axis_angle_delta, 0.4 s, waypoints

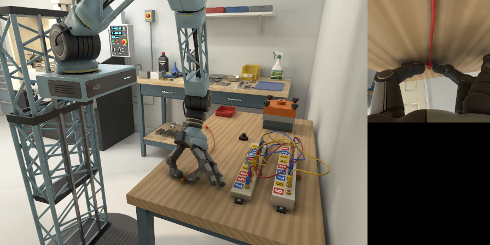R 515 -97 887, -1 -53 -85, 96 -25 14, 15, tips 0 -21 155, 30 124 157, 0 18 160, -30 124 157. Base. Camera 752 -766 1350, -31 88 -35, 94 33 0

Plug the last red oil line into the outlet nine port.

position: 0.3 0.0 -0.6; rotation: -0.40 -0.87 -0.28 0.8; gripper: 0.7; thumb: 0.0 0.1 0.3; index: 0.0 0.0 0.0; middle: 0.0 -0.8 0.0; ring: 0.0 0.0 0.0
base: 0.0 0.0 0.0
